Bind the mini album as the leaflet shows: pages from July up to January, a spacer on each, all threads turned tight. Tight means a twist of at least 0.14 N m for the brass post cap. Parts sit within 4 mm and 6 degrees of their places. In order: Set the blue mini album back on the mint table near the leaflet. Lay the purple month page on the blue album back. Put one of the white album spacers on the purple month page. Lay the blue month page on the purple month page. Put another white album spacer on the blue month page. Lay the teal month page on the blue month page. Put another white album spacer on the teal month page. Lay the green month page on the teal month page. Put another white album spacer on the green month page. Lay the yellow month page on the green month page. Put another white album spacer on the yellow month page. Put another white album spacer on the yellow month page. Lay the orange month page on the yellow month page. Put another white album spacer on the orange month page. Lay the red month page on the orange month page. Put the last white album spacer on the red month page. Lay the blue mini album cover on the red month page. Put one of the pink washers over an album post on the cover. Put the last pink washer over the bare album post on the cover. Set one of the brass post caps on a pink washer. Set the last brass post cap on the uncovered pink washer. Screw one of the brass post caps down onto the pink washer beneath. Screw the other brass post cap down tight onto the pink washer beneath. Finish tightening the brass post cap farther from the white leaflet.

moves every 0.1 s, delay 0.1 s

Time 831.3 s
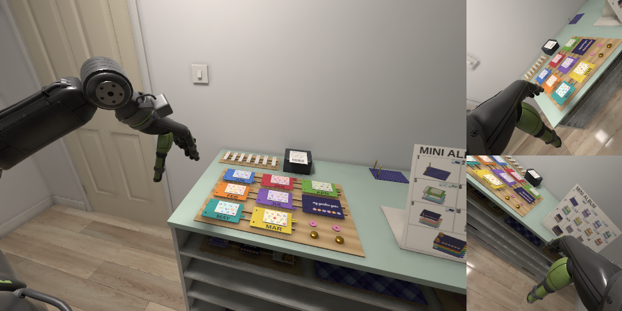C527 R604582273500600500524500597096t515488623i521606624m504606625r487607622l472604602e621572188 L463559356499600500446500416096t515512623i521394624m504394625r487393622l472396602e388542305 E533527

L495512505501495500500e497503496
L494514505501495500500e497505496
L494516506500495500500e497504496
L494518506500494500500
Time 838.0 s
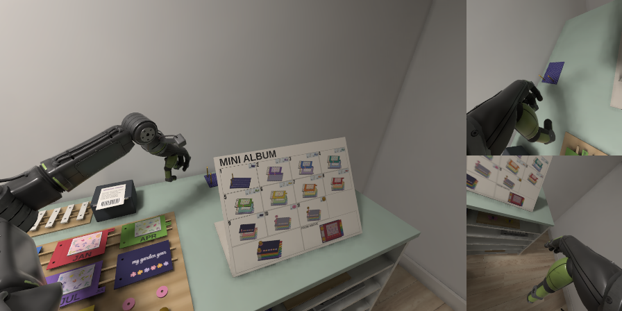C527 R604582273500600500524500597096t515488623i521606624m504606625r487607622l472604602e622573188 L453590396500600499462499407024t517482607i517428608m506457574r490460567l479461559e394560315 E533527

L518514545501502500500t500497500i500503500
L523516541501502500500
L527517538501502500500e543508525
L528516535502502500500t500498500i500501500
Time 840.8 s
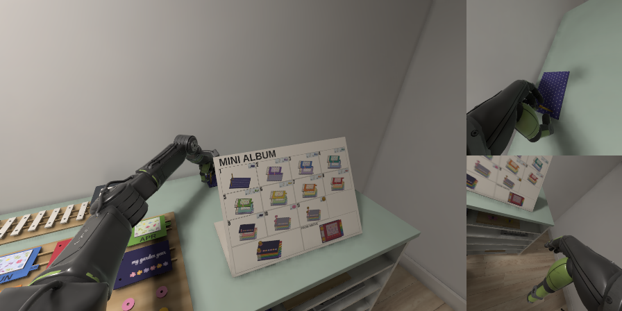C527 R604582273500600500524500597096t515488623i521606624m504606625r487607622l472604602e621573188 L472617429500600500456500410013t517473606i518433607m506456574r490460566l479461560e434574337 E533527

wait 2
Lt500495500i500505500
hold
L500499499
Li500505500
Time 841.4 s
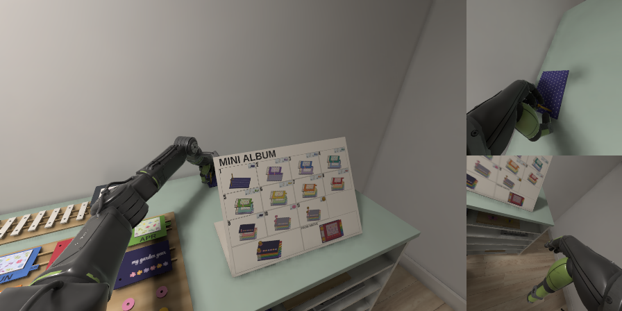C527 R604582273500600500524500597096t515488623i521606624m504606625r487607622l472604602e621573188 L472618429500600500456500410008t517470606i518436608m506457574r490460566l479461560e434575337 E533527

Lt500499500i500505500
Lt500499500
Lt500497500i500505500
Lt500497500i500505500
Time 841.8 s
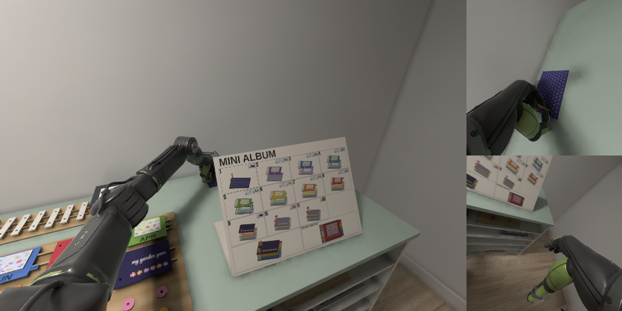C527 R604582273500600500524500597096t515488623i521606624m504606625r487607622l472604602e621573188 L472618429500600500456500410004t517468606i518441608m506457574r490460566l479461560e434575337 E533527

Lt500496500i500505500
Lt500497500i501505499
Lt500497500
Lt500502500i500501500
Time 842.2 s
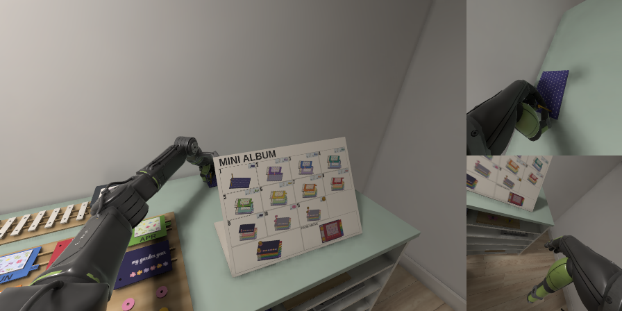C527 R604582273500600500524500597096t515488623i521606624m504606625r487607622l472604602e621573188 L472618429500600500456500410000t517464606i519446608m506457574r490460566l479461560e434575337 E533527

Lt500500499i500502499m500500499r500500499l500500499
Lt501497497i501504497m500500497r500500497l500500497
L500497499t501495497i501505496l501500497
L500492499t501495498i501505497m500500497r500500497
L500485499m500500497r500500497l501499497
L499479499t500497499i500503499m500500497
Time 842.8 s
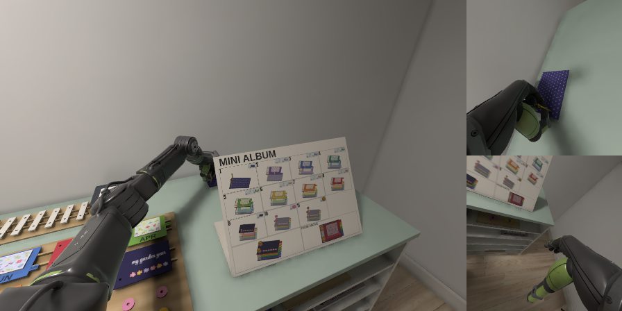C527 R604582273500600500524500597096t515488623i521606624m504606625r487607622l472604602e621573188 L472617429500600500456500410000t518463605i519448607m506457571r490460563l479461557e434574337 E533527

L499474499t500499500i500502500m500500497r500500497
L499468498m500500497l500500498
L498464496r499499498l500499499
L492463491m500500499
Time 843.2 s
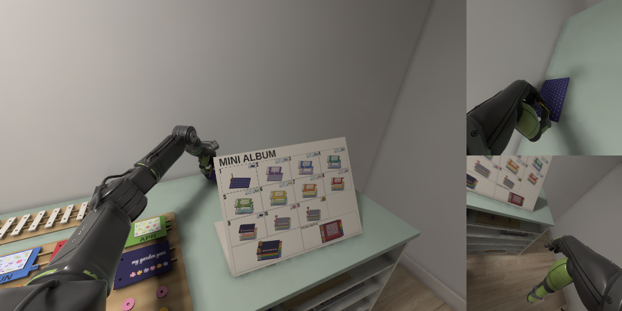C527 R604582273500600500524500597096t515488623i521606624m504606625r487607622l472604602e621573188 L472606429500600500456500410000t518464606i519448608m506456568r491460560l479460554e434570338 E533527

L486464484500501500500i501503498e478489494
L478472477t500497499r500499500e466492489
L472484471500500500500i501504497r500499499
L470493468t500496498m500499498l500500499
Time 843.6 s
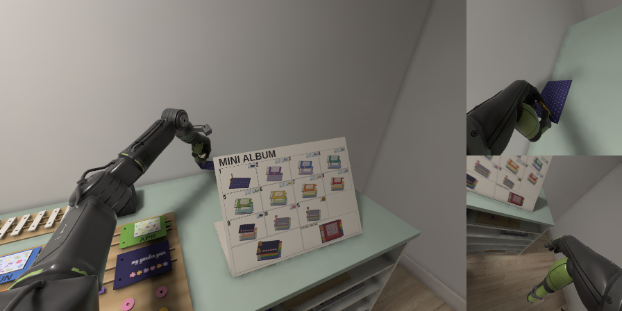C527 R604582273500600500524500597096t515488623i521606624m504606625r487607622l472604602e621572188 L466592423500600500456500410000t518464606i519448608m506456567r490459559l479459554e424566335 E533527

L470496468r500499498l500500498
L470498468t501495498i501505497m500499498r500499498
L470498468m500499498r500499498l500499498
L472499466t501495498i501505497
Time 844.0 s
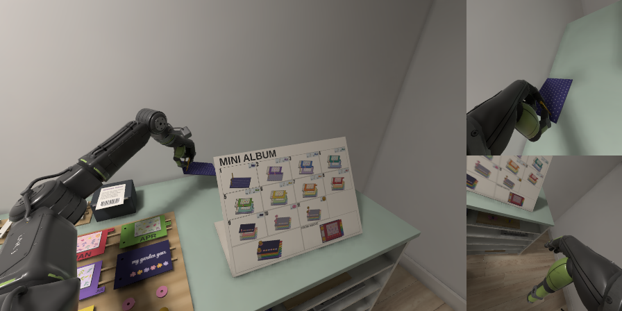C527 R604582273500600500524500597096t515488623i521606624m504606625r487607622l472604602e621573188 L453590409500600500456500410000t517463606i519448608m506455565r490458558l478459552e406565325 E533527

L474498465500500500500t501495498i501505497
L477498462m500500499r500499499
L482499460t500495498i500504498
L488499458
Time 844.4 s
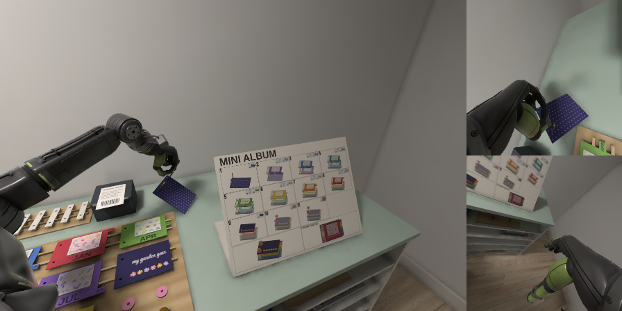C527 R604582273500600500524500597096t515488623i521606624m504606625r487607622l472604602e622573188 L441591394500600501456501410000t518461605i520450607m506455563r490457556l478458551e390557310 E533527

L494499466
L498499483
hold
L501500501
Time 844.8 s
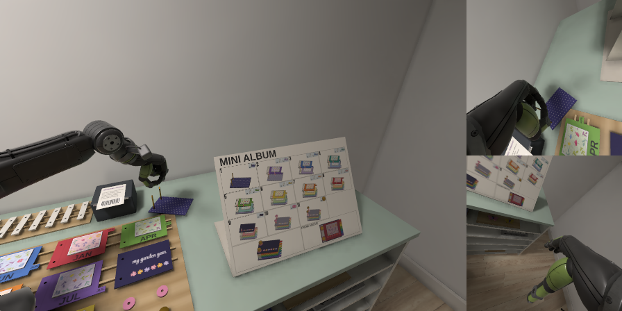C527 R604582273500600500524500597096t515488623i521606624m504606625r487607622l472604602e622573189 L438590381500600501456501410000t517461605i520450607m506455563r490457556l478458551e383547298 E533527

Lt500498500i500501500
Lt500499500m500501502r500501501l501501501
Li500500501r500501502
Lt501504505i499493508m500502508r500502503
Lt499518515i497475517m499498531r500507515l502504508
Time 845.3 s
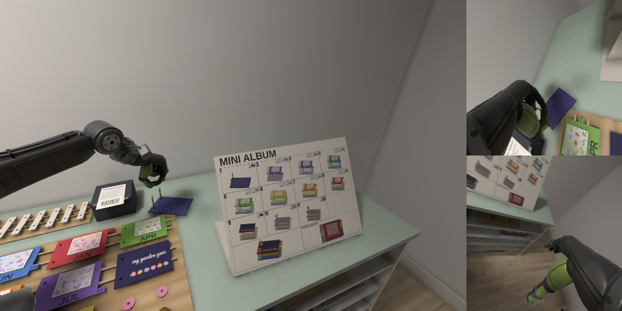C527 R604582273500600500524500597096t515488623i521606624m504606625r487607622l472604602e622573189 L438591381500600500456500410000t517461606i519450608m506456564r490458557l479459552e383547297 E533527

Lt498537519i499458518m498476553r498491549l502504530
Lt498541513i500458509m497442553r497451562l498481552
Lt499533503i503469499m498446532r496432547l491443546
Li504485497m500466509r499441517l491437523
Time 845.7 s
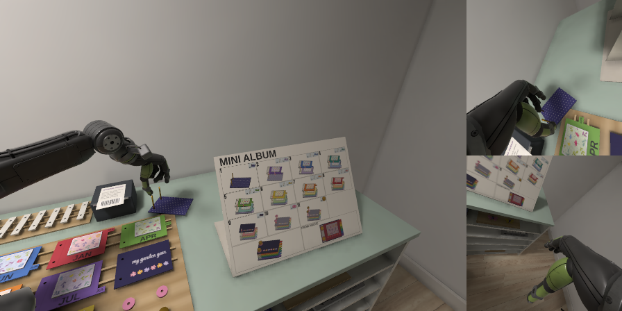C527 R604582273500600500524500597096t515488623i521606624m504606625r487607622l472604602e622573189 L438591381500600500456500410056t516494626i517410628m504436617r489453605l481464582e383547297 E533527

Lt499508498i503493498m501483499r501477501l494452498
Lr501491499l500482494
Lr500496499
R498500500 L499499501500499500500t500498501i500502501m499500500r500502499l501501501
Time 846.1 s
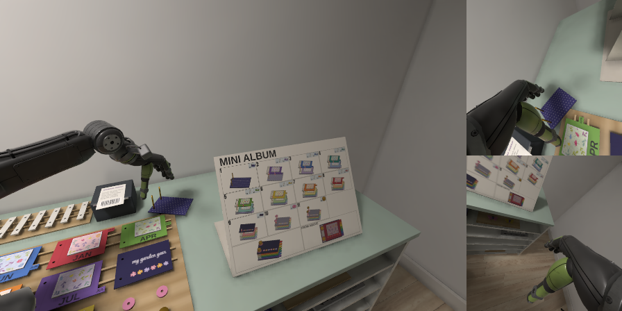C527 R604582273500600500524500597096t515488623i521606624m504606625r487607622l472604602e622573189 L438591381500600500456500410096t515511623i521396625m504396625r488397622l471399604e383547298 E533527

R491502503500499500500 L497500505500497500500t500494502m500503501
R483504505 L493502510499495501500t500496501i500503500m500505500l499501501
R474505508500498500500 L490503515498493501500t500497501i500501500m500501500l500501501
R467507511500497500500 L487505520498491501500t500494502i500503501m500502500
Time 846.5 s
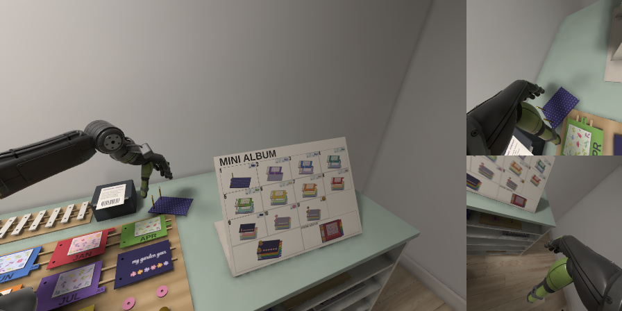C527 R600583275500600500523500597096t515488623i521606624m504606625r487607622l472604602e622574192 L436591384500600500460500408094t515507624i521399626m504398626r488399622l472399604e384548299 E533527

R460509513500497500500 L484507524499488501500t500499500i500501500
R455510514500497500500 L484511524498487502500t500495501i500504501m500502500
R452510515500497500500 L487518520498486502500t500493501i500505500m500503500
R452510515501496500500e491505548 L491523514498487501500t500502499i500498499m500501499
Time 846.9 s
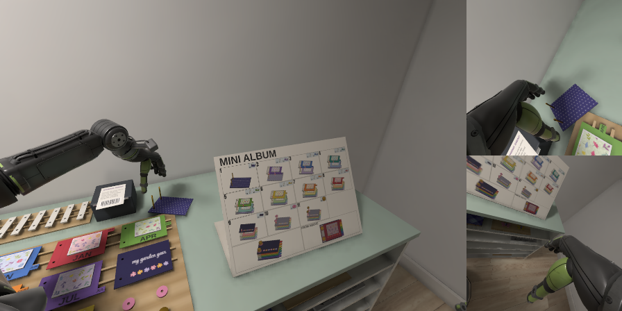C527 R583587280500600500518500598096t515488623i521606624m504606625r487607622l472604602e621578207 L429595393499600496475496403089t515504625i521402626m504399626r488399622l472400605e387553305 E533527

R452510515501496501500e490497545 L495523507498489501500
R452510514500497501500e490489544 L499519502499492502500m500499500
R452510513500496500500e486490546 L501514499500494501500
R453510514501496500500e481489546 L501509499500496501500
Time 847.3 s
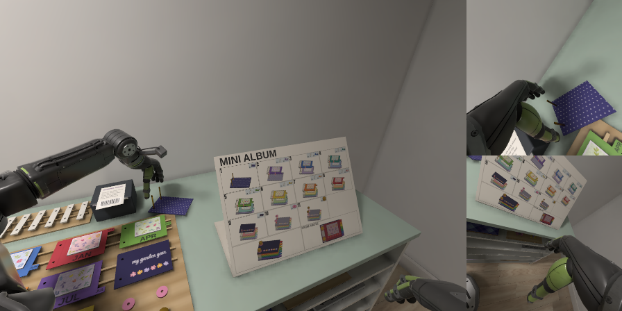C527 R562592287500600500513500599096t515488623i521606624m504606625r487607622l472604602e617577227 L427605397498600493492493401090t515505624i521400625m504400625r488399622l472400605e389556309 E533527

R452511514501497500500e476492547 L500504499
R452510514500497501500e473492545
R452510514500496501500e471489542
R453511515501496500500e468493539
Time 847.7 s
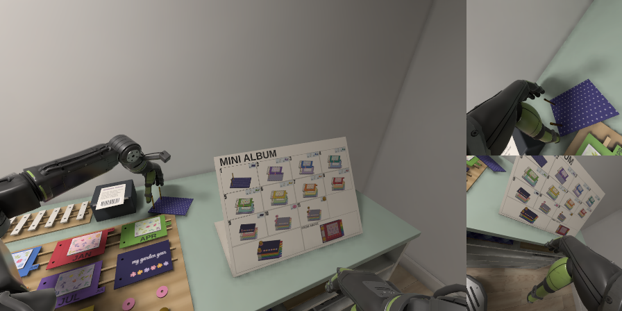C527 R540597294500600500508500600096t515488623i521606624m504606625r487607622l472604602e608573247 L427608397497600492496492400091t515506624i521400625m504400625r488399622l472400605e390557309 E533527

R454513516501496500500e468491535
R456516517500496501500e468492530
R460520519500497501500e467502525
R466522519501497500500e470511519
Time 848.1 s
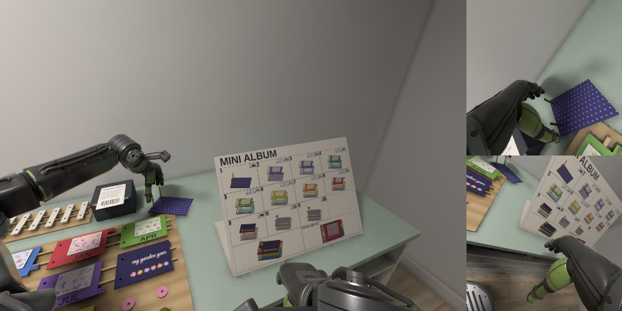C527 R520603302500600500502500600096t515488623i521606624m504606625r487607622l472604602e594569263 L427608397497600493496492400091t515506624i521400625m504400625r488399622l472400605e390557309 E533527

R474521518501497500500e476512513
R481518515e482510509
R487514511500499501500e487507506
R492509507
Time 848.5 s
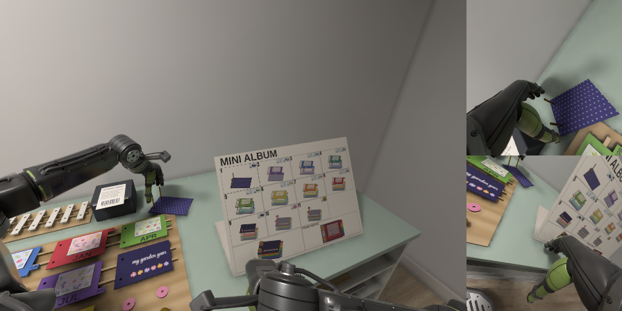C527 R508613310501600500498500600096t515488623i521606624m504606625r487607622l472604602e583573269 L427608397497600492496492400091t515506624i521400625m504400625r488399622l472400605e390557309 E533527

R497504503501499500500
hold
hold
hold
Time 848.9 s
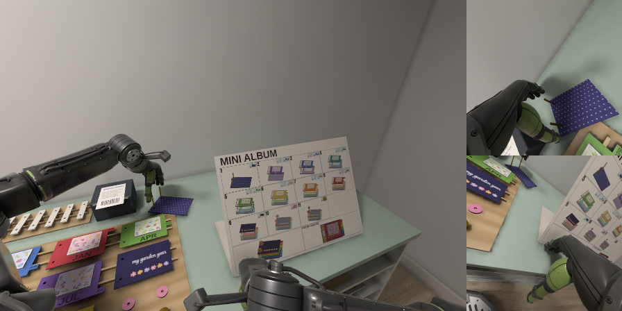C527 R505615312500600500497500600096t515488623i521606624m504606625r487607622l472604602e581574270 L427608397497600493496492400091t515506624i521400625m504400625r488399622l472400605e390557309 E533527

hold
R501498498
hold
R501498498
hold
